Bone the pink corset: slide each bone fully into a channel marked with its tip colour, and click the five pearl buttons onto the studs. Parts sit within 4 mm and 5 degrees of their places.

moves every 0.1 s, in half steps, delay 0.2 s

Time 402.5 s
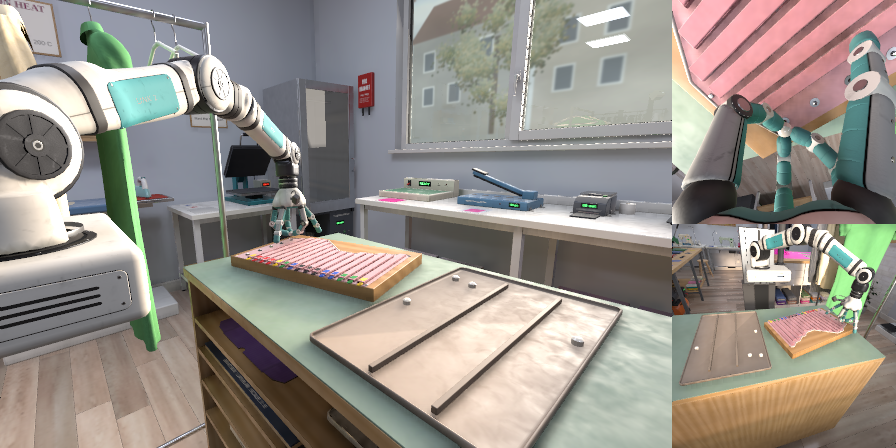C512 R461564505503600492418507556013t500485633i601467639m510512633r492511632l400467639e432467417

R501504496l496499498
R501502498i503499498l497499498
R501504498l498499499
R499502498m499500499
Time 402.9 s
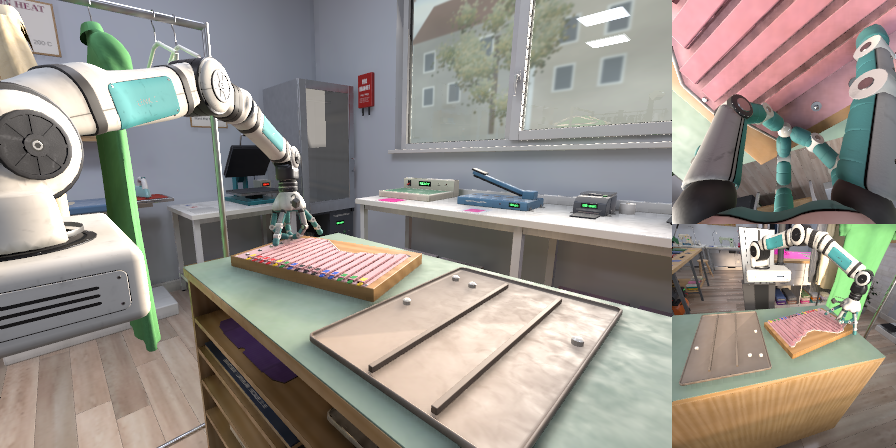C512 R461566505503600492418507556014t500486633i605466636m510512633r492511632l395466635e432468417

Ri501499499l499500499
hold
Rr501500500l499500499
Ri501500499
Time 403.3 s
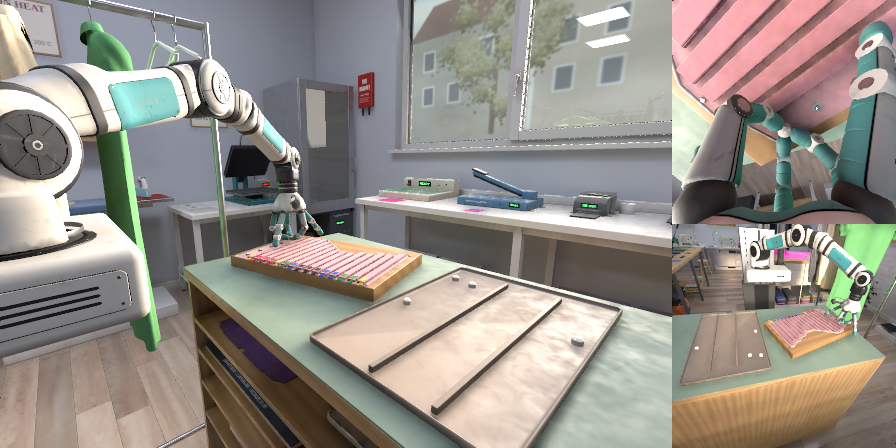C512 R461566505503600492418507556014t500486633i606465635m509513632r491511632l394466635e432468417

hold
hold
Rr500499500
Rt500499500r500499500
Ri499500501m500501500r500501500
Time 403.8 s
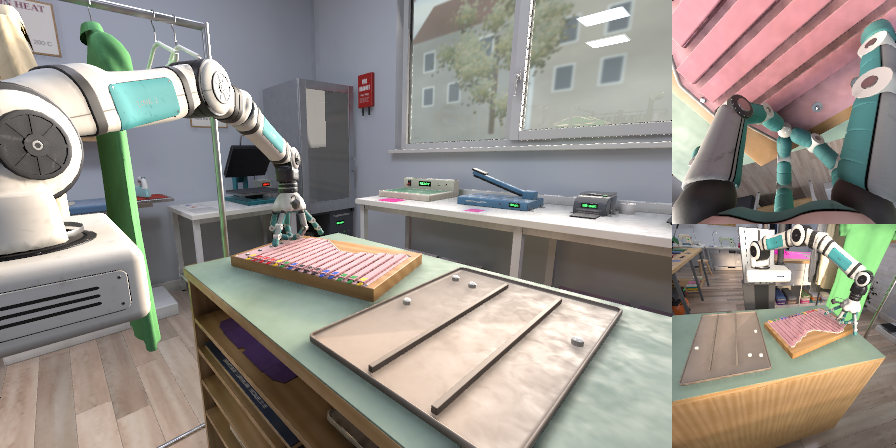C512 R461566505503600492418507556014t500486633i607465634m509513632r492512632l393465634e432468417

Rt500499500m501501500r499501500
Rt500499500m501502500r499502500
Rt500498500m501502500
Rt500494500i501500500m503504500r497504500
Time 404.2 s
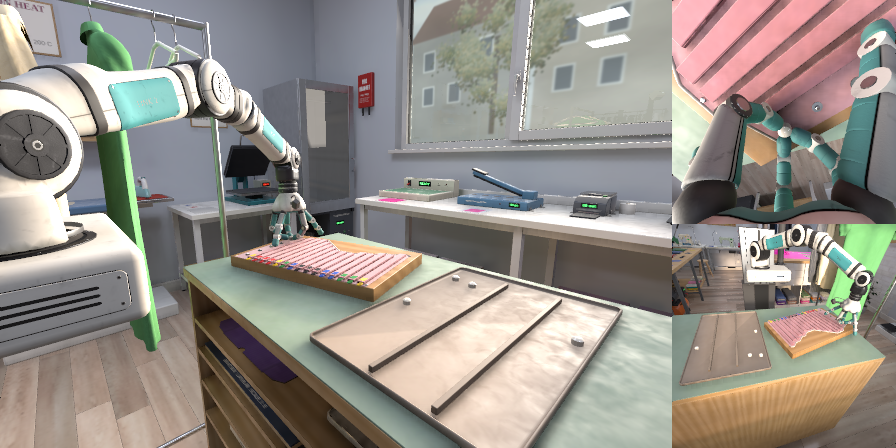C512 R461566505503600492418507556016t500485633i606465635m510513632r491513633l393465634e432468417

Rt500492500i503499497r497504500l497499498
Rt500492500i505499496l496499497
Rt500494501i505499496l496499496
R501490496i504499497l498499498
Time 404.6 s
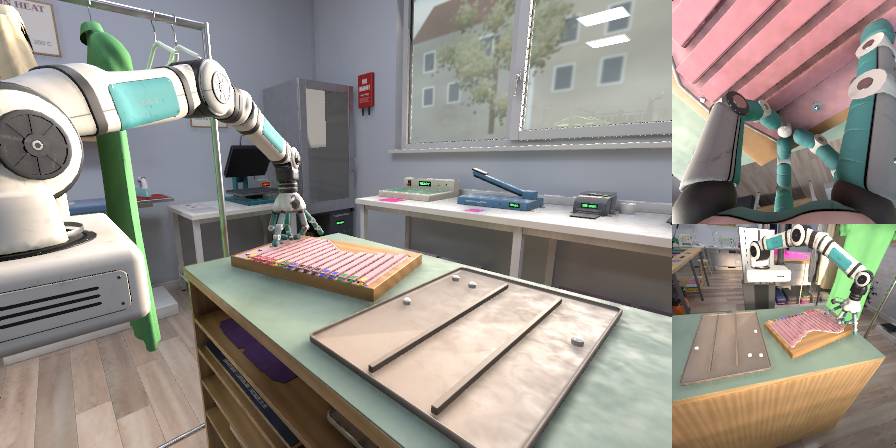C512 R461566505503600492418507556025t500480632i608465634m512517632r488516632l391465633e432468417

R501476496l498499498
R496472499504500501500t500499501
R484480504507500504500t500503500i501499499
R479492509509500504500
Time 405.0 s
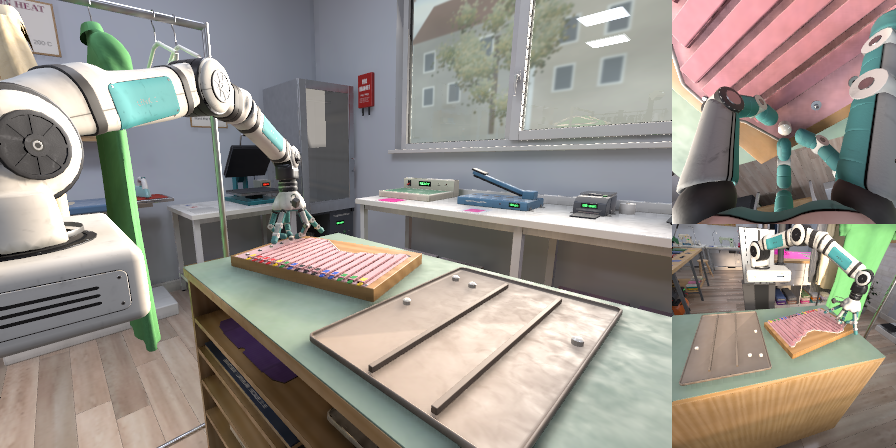C512 R461563505503600492418507556029t500475633i612464630m513518632r488517633l389464631e432466417

R479496511512500503500
R484498506510500503500
R494502500
R499508498
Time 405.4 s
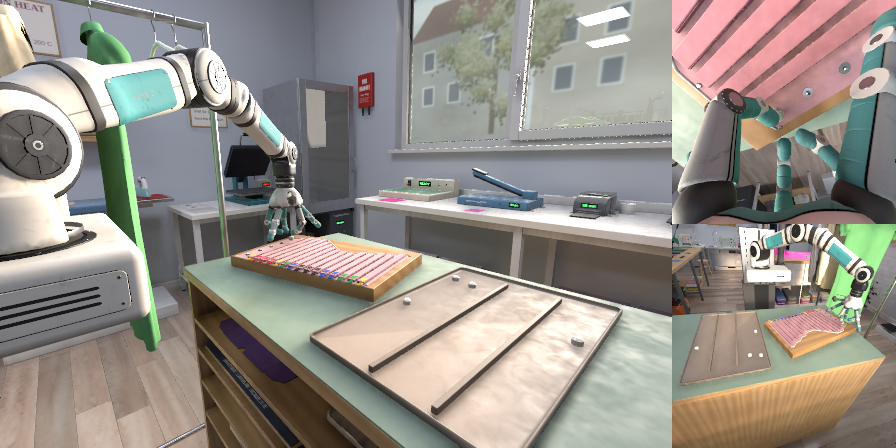C512 R456562507500600499417501556027t500478632i613463629m513518632r488517633l387463629e431462416

R501516498
R499514498
hold
R499508498t500499502
